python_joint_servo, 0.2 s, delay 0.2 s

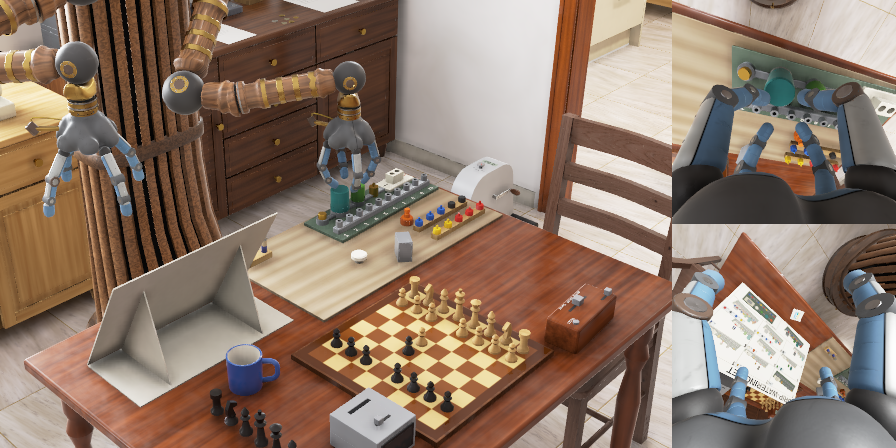R joints 95 78 -90 129 81 -98 -58, 450 -499 1089, 0 0 -100, 0 100 0, 195, tips 0 -110 179, 109 0 179, 0 109 179, -109 0 179. L joints -75 49 104 120 -47 -100 -76, 510 210 875, 0 0 -100, -87 49 0, 58, tips 0 39 178, 39 -2 178, -1 -39 178, -39 1 178. Torso joints 442. Base. Camera 2088 -1454 2042, -61 62 -49, 72 70 -1
right.servo_j([1.666, 1.363, -1.569, 2.243, 1.407, -1.702, -1.004])
right.gripper.move(0.195)
right.move_thumb(0.000, -0.110, 0.179)
right.move_index(0.109, 0.000, 0.179)
right.move_middle(0.000, 0.109, 0.179)
right.move_ring(-0.109, 0.000, 0.179)
left.servo_j([-1.307, 0.848, 1.823, 2.093, -0.828, -1.742, -1.326])
left.gripper.move(0.058)
left.move_thumb(0.000, 0.039, 0.178)
left.move_index(0.039, -0.002, 0.178)
left.move_middle(-0.001, -0.039, 0.178)
left.move_ring(-0.039, 0.001, 0.178)
torso.move(0.442)
base.move(0.000, 0.000, 0.000)

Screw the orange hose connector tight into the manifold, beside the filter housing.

right.servo_j([1.668, 1.361, -1.571, 2.245, 1.405, -1.701, -1.005])
left.servo_j([-1.057, 0.972, 1.771, 1.934, -0.946, -1.620, -0.832])
left.gripper.move(0.060)
left.move_thumb(0.000, 0.040, 0.178)
left.move_index(0.039, -0.001, 0.179)
left.move_middle(0.000, -0.039, 0.179)
left.move_ring(-0.039, 0.000, 0.179)
torso.move(0.443)
